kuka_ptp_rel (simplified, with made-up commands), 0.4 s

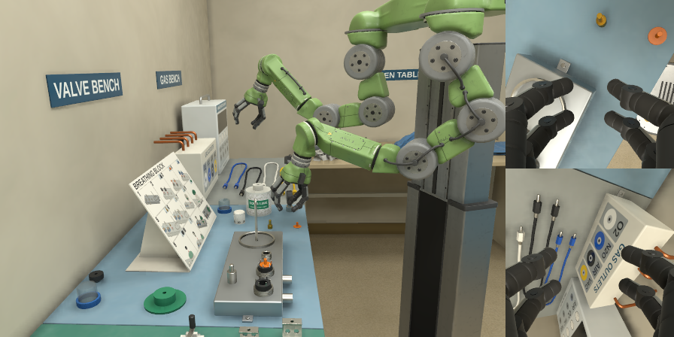R joints 45 -16 85 67 50 -135 3, 426 -549 1196, 34 -34 -88, 94 10 33, 61, tips 19 -39 146, 18 38 147, -18 38 147, -18 -39 147. L joints -45 -31 70 67 33 -104 82, 393 -118 979, 24 -24 -94, -97 -11 -22, 32, tips 18 24 146, 18 -24 146, -18 -24 147, -18 24 147. Torso joints 831. Base. Camera 748 1020 1407, -21 -95 -25, -97 22 -3

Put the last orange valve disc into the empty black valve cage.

R: PTP_REL {A1 0.95, A2 1.75, A3 -1.18, A4 -1.34, A5 0.17, A6 0.78, A7 -1.05}
R: GRIP(61.6)
L: PTP_REL {A1 -0.80, A2 1.53, A3 -0.35, A4 -1.40, A5 -0.45, A6 -0.14, A7 0.76}
L: GRIP(31.7)
SET_base({forward -0.3, left 2.0, turn_left 0.01})
